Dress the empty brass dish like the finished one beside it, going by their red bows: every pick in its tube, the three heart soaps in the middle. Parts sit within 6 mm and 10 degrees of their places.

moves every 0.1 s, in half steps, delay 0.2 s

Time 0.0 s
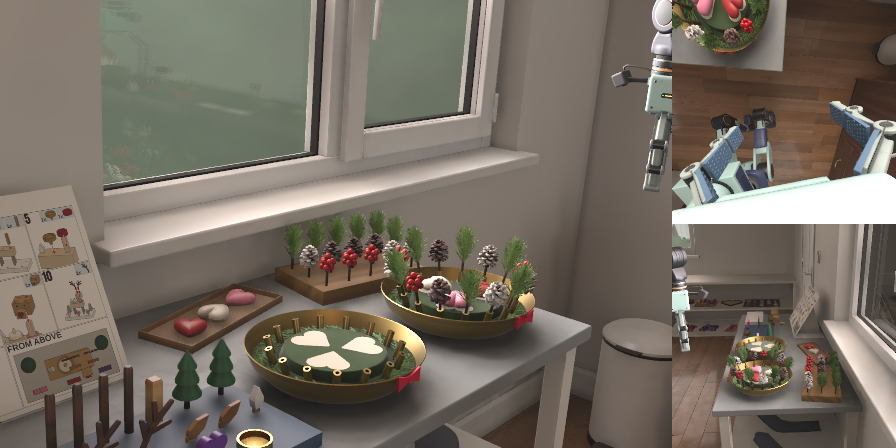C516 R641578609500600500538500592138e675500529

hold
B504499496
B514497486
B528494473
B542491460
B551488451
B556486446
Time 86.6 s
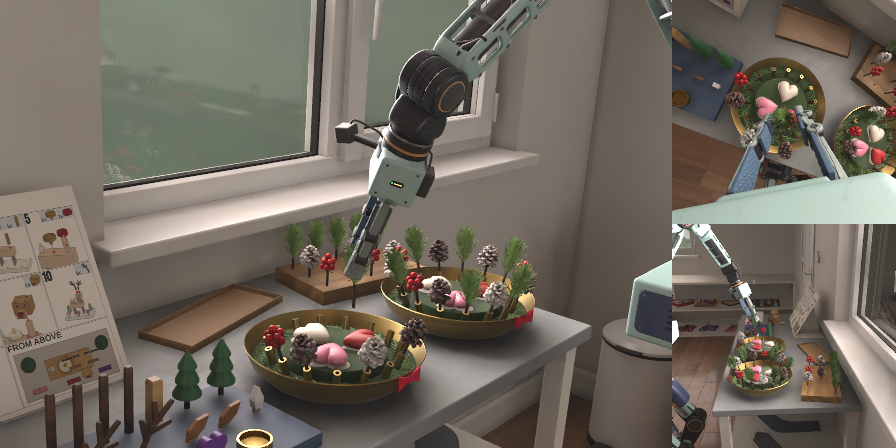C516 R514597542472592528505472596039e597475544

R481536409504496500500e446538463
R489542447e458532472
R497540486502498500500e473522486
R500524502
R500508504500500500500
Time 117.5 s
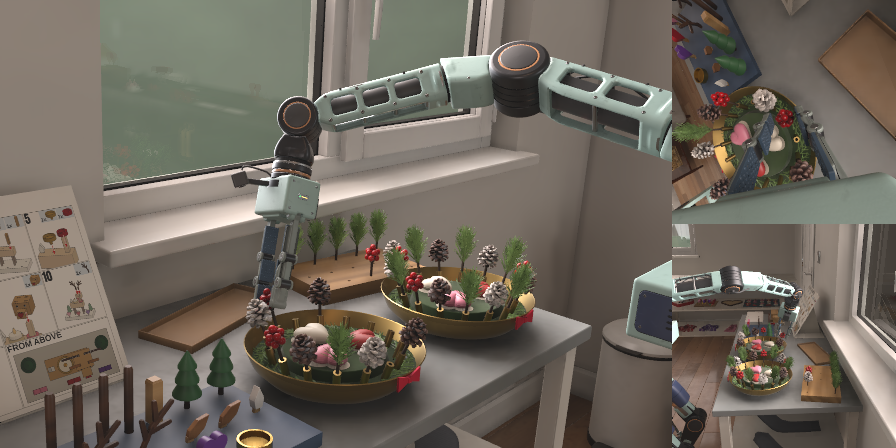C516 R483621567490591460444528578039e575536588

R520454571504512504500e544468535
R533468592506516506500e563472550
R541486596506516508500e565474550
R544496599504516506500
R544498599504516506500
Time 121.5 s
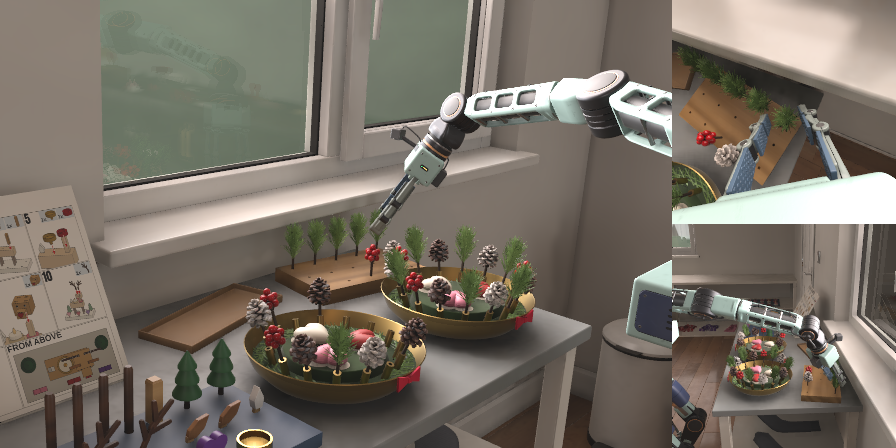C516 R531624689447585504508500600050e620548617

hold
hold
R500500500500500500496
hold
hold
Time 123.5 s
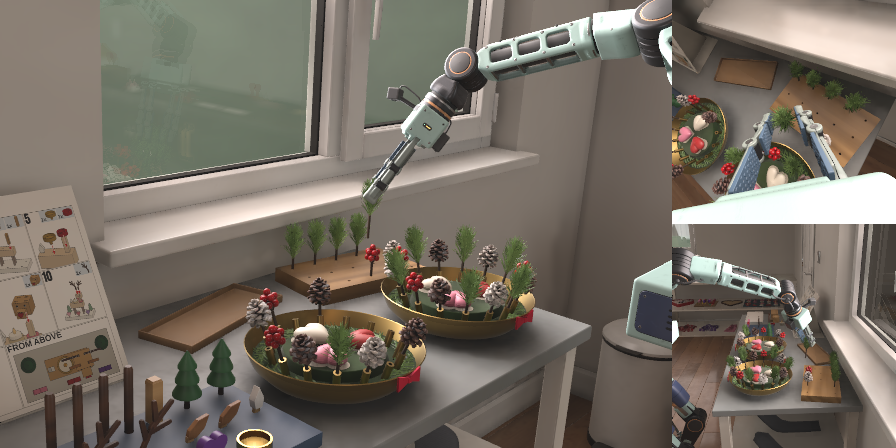C516 R524598643445582488498514599038e637516612

R484498393490494503500e506484492
R484498393490494501500
R484498393492494502500
R484502393492494502500
R486508395490494501500
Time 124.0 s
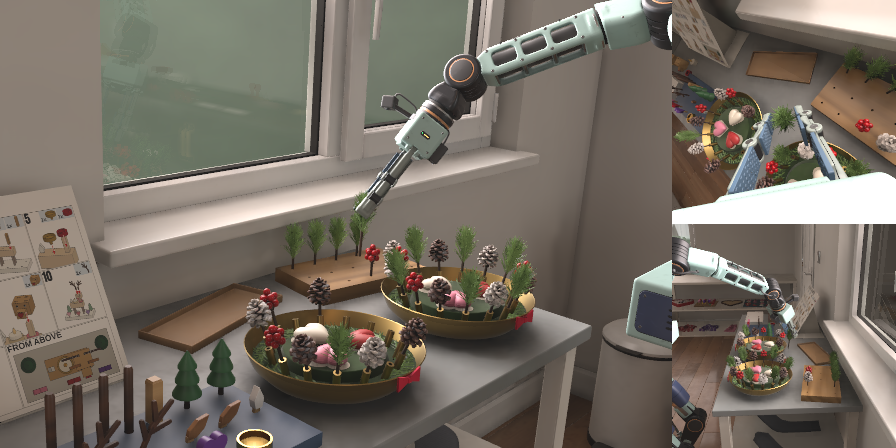C516 R520597614444580479493522597038e639509609

R486528403490494503500
R487546413492494504500
R491550441494496502500
R496542470
R501524490498498500500
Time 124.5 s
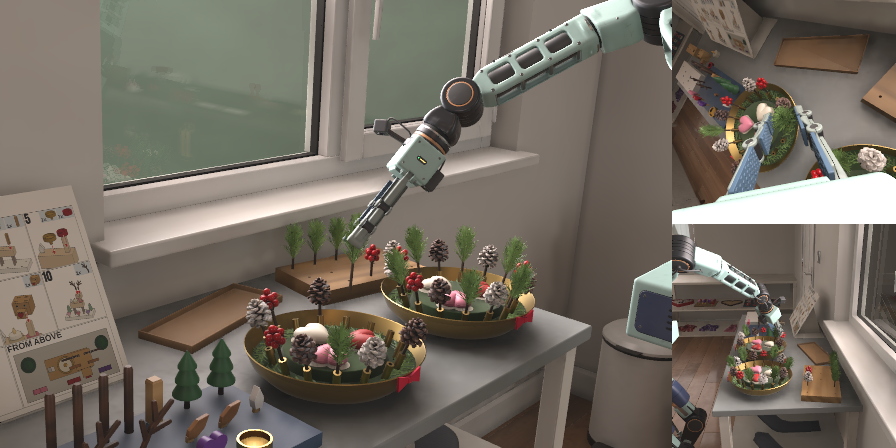C516 R516605588443577470488529595038e634507607

R500508498
hold
hold
hold
hold
hold
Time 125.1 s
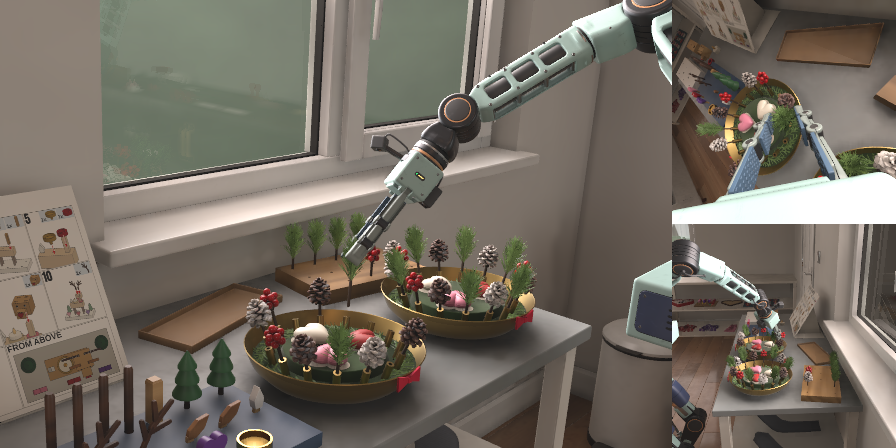C516 R516609586444576468487530595038e631510609

hold
R500504498502500500500
R498510496
R498512496
R500514496
R500512496
R498510496
R500510496
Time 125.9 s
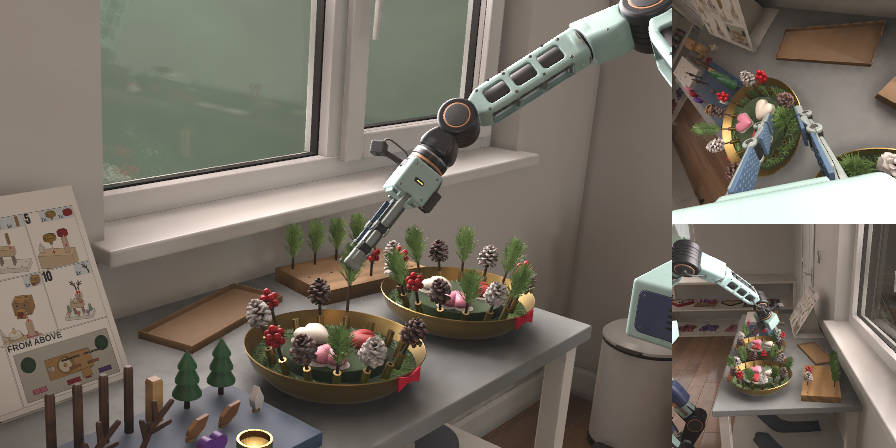C516 R516611585444576469487529595038e630511609

R500508498
R500506498
hold
R500500500
hold
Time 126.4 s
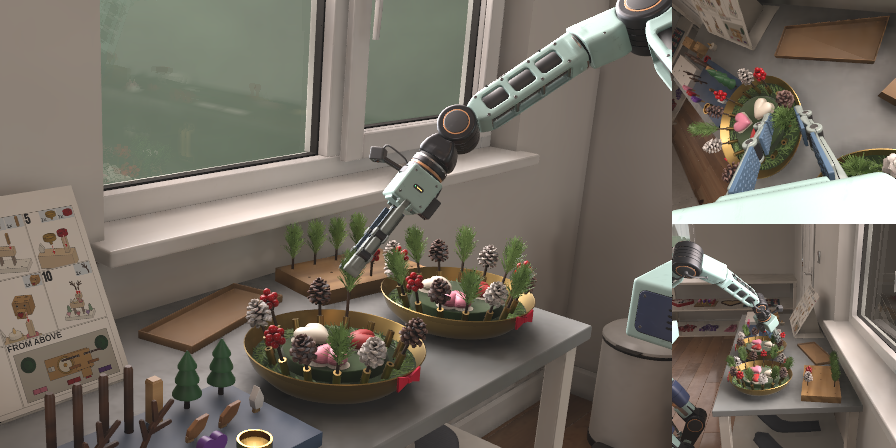C516 R516614584443576469487529595038e629512609

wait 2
R500510496
R498520494
R498522492
R498518494500502500511
hold
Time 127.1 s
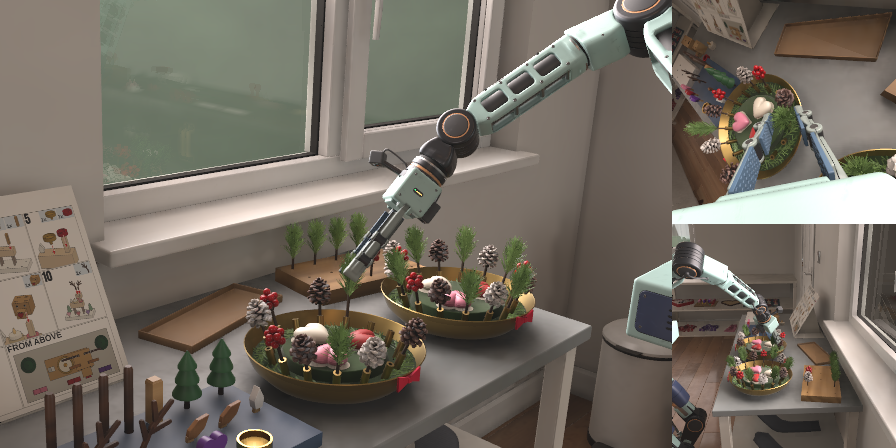C516 R516616584444577469487529595038e628513610

R500504500
hold
hold
hold
R506482506
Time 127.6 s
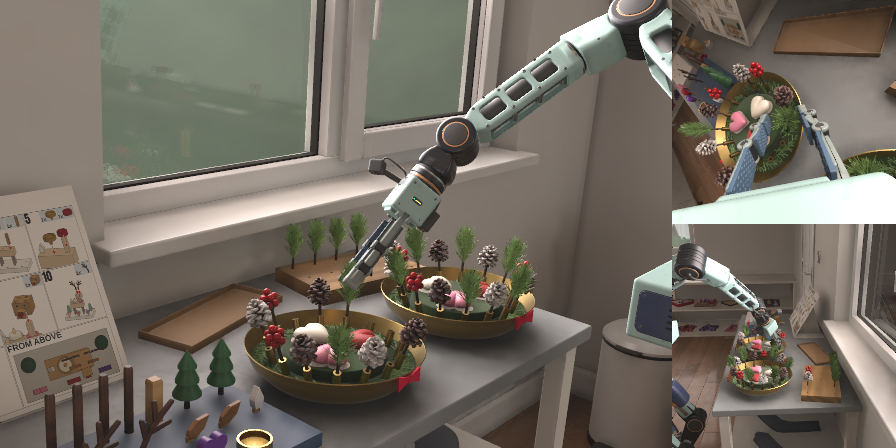C516 R515618583443577469488529595049e626513610

R513462515502500500495
R524440529504500496500
R532430544506498492500
R534438568509498488500e537466484
R531456586509500486500
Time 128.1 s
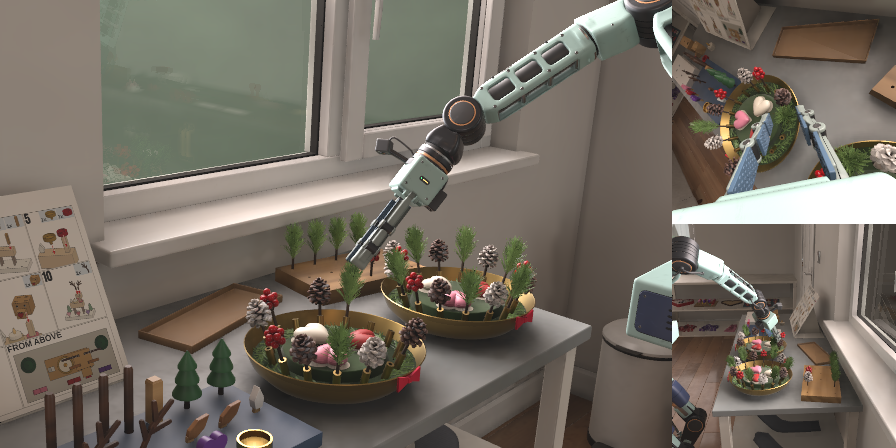C516 R519609587445578471488527596044e631508608

R529474596509500486500
R526484600511500487500
R528490604511500487500
R526492604511500487500
R526492604511500487500
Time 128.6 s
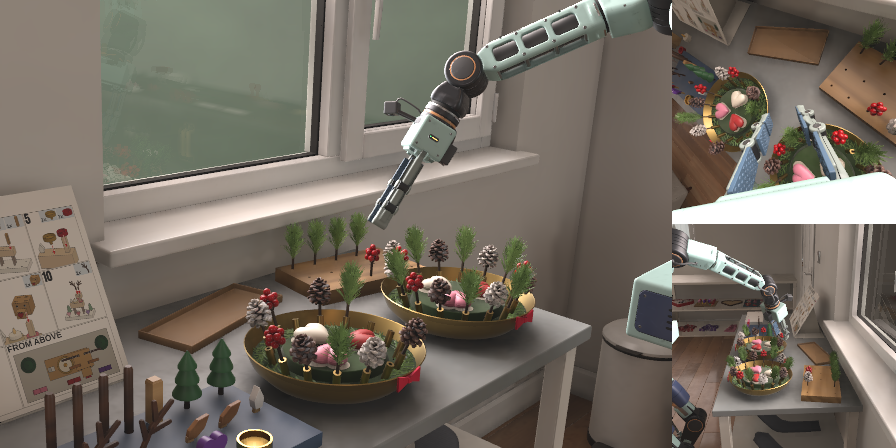C516 R528599615456587479491519598044e637503605

R526494602513502485500
R524502602513502485500
R524512602513500487500e473530514
R522530599511500487500e471542518
R519548591511500487500e463548518
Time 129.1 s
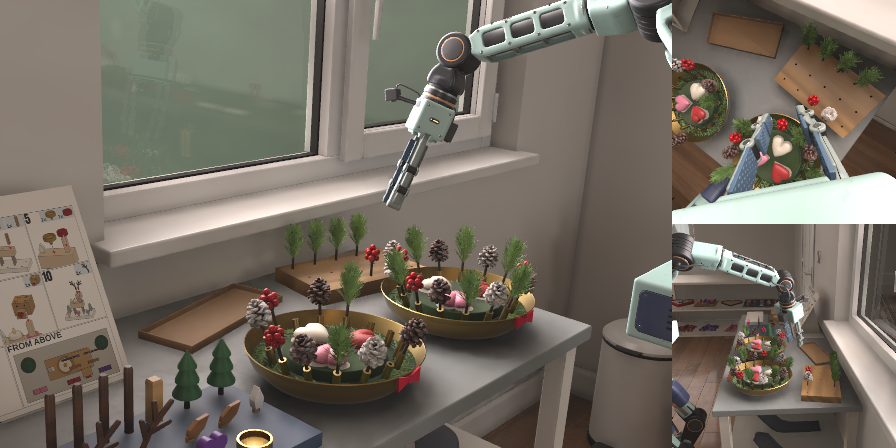C516 R535598640467593488493511599044e632506606

R508568569513500487500e459548516
R503584548513502487500
R499572526511502491500
R497552510508500492500
R498526500
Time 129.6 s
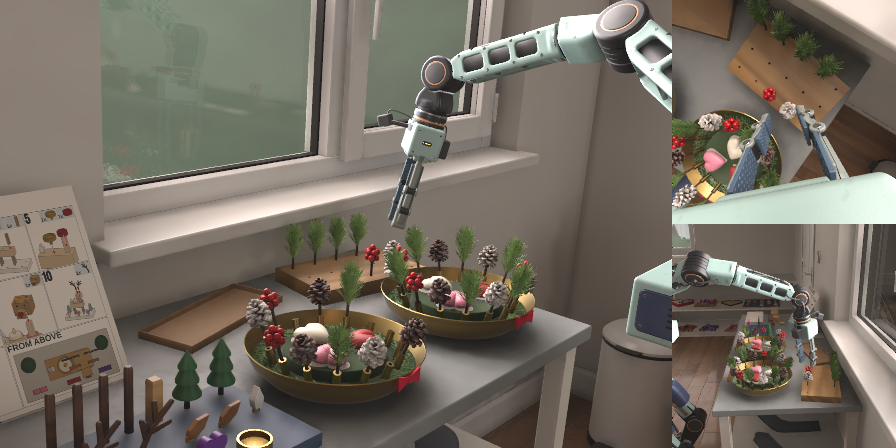C516 R538615660479598497494502600044e621521612

hold
hold
hold
hold
R500512498
R498524498500502500500
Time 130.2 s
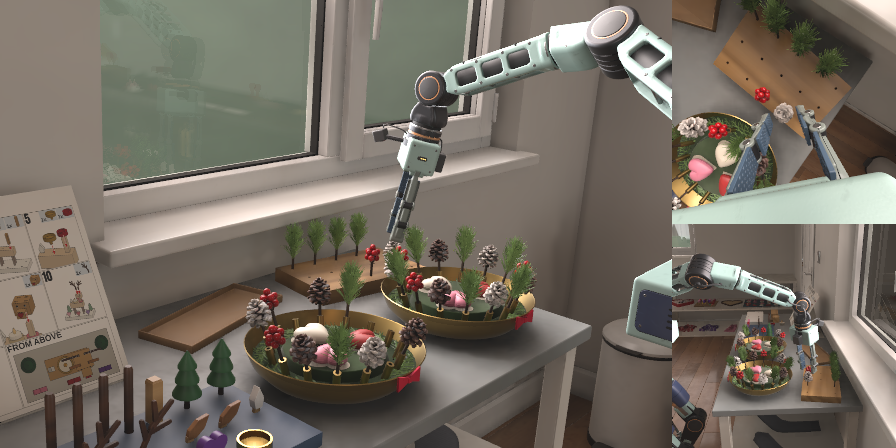C516 R538619660481598499494500600044e619522612

R498540496
R496546498
R498542498
R496530500
R498516500
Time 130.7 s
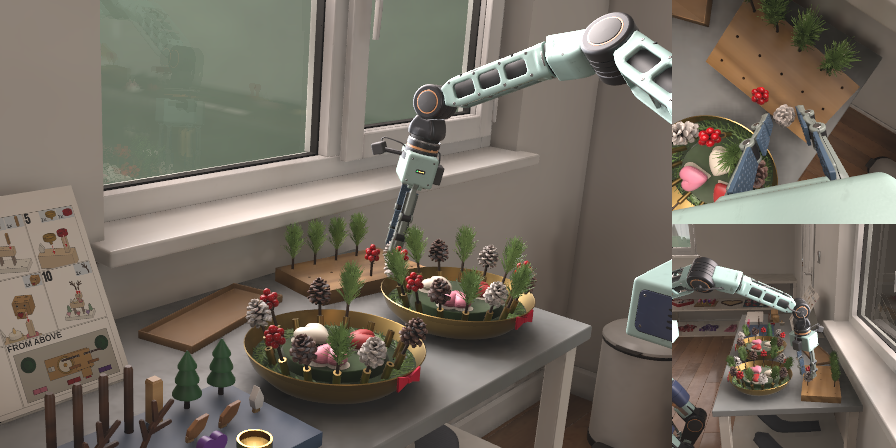C516 R537627659481598499494500600044e617526613

hold
hold
R502500500500500500488
hold
R500500500
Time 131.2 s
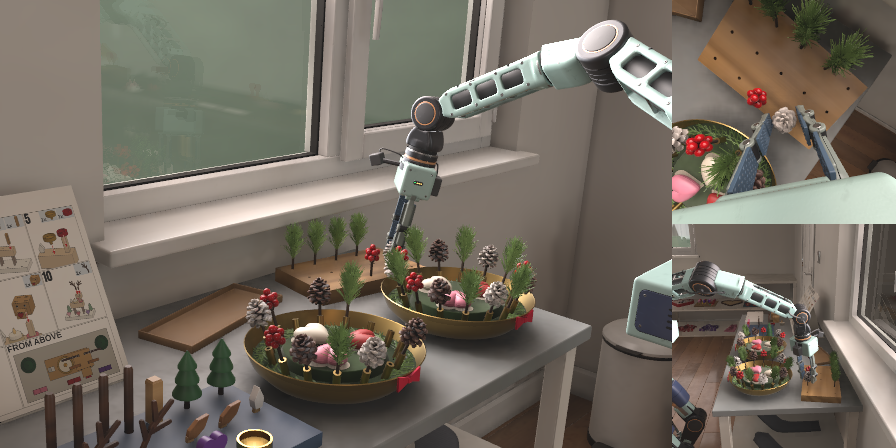C516 R537630659481598499494500600044e617527613

hold
hold
R500500500500500500496
hold
hold
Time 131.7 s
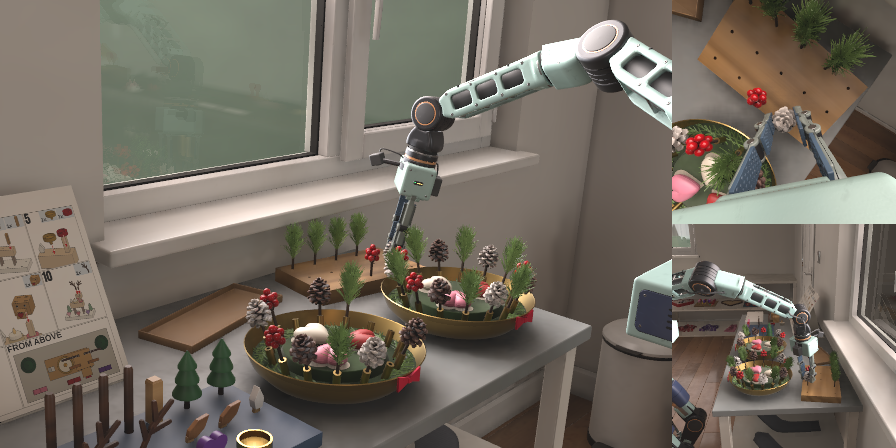C516 R537630659481598499494500600035e617527613

R500482502
R500460502
R500430500498500500500
R500410496496498502500e517464491
R499398486494496504500e523462491
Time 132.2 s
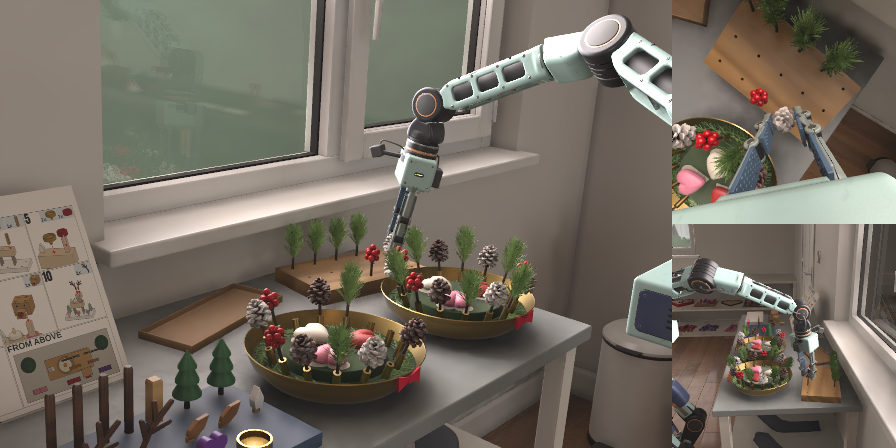C516 R537625659481598499494500600034e617525612

R497402474492494506500
R497410456492494506500
R496418438492494506500
R494432422492494506500
R493448411492494506500
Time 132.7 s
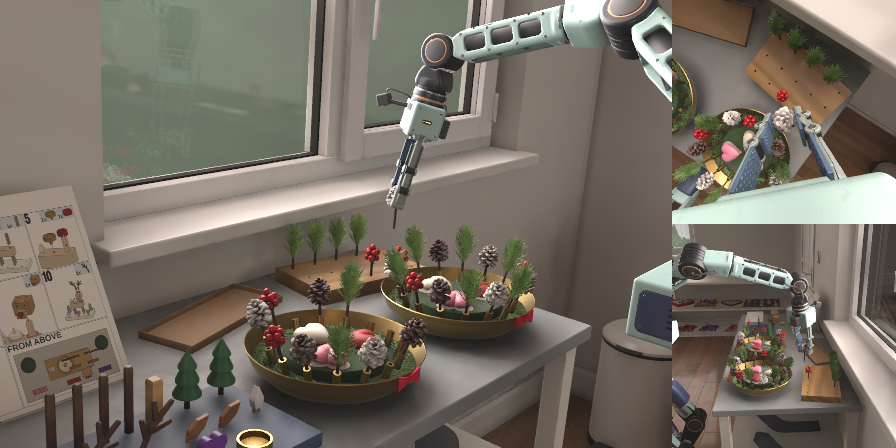C516 R536597650476597492490506599034e625510608

R494462401492496506500
R494472397492496506500
R494484395492494504500e523468479
R492492395492494504500
R490502395492494506500
